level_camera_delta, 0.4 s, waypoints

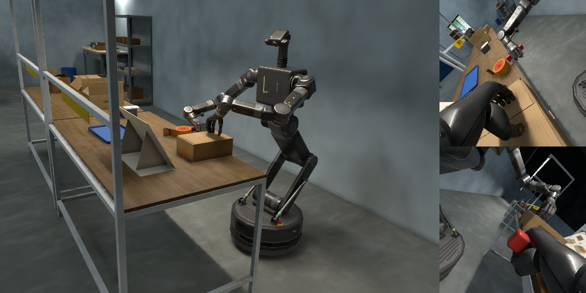R -83 723 2311, 26 89 -37, 50 -45 -74, 0, tips 16 59 103, 20 36 75, 6 34 74, -9 28 72, -22 41 101. L 6 592 1983, -1 100 0, 56 1 -83, 53, tips 15 -13 124, 21 -80 126, 4 -81 125, -13 -81 122, -27 -83 109. Base. Camera 1491, 2 32 95, 100 -5 0

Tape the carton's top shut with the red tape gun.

R498454500499499500500t505521481i500500495m500500496r500501493l502499499 L503509497500500499501t502500501i500501500m500500500r500500500l500500500 B500500500
